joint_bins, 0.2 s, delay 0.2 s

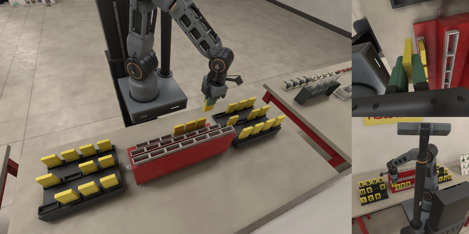R joints -37 2 125 0 52 -51, 330 208 164, 1 1 -100, 100 -4 1, 11. Torso joints 473. Base. Camera 730 -173 658, -57 32 -76, 42 91 6

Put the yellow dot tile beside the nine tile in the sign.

157 117 137 128 130 99 0 128 128 128 128
